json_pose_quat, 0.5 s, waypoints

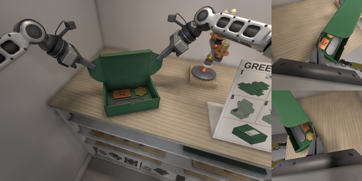R 577 -225 187, 25 58 -77, 92 -38 0, 2. L 578 74 186, 25 -59 -77, -92 -39 0, 2. Base. Head -12 46. Camera 117 -16 483, 68 -15 -72, -21 -98 0
{"right": {"position": [0.577, -0.225, 0.187], "rotation": [0.185, -0.783, -0.523, -0.281], "gripper": 0.002}, "left": {"position": [0.578, 0.074, 0.186], "rotation": [0.188, 0.783, -0.521, 0.283], "gripper": 0.002}, "base": [0.000, 0.000, 0.000], "head": [-0.210, 0.801]}

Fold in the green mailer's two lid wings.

{"right": {"position": [0.550, -0.204, 0.178], "rotation": [0.084, -0.898, -0.263, -0.343], "gripper": 0.000}, "left": {"position": [0.550, 0.053, 0.179], "rotation": [0.084, 0.897, -0.262, 0.346], "gripper": 0.000}, "head": [-0.212, 0.801]}
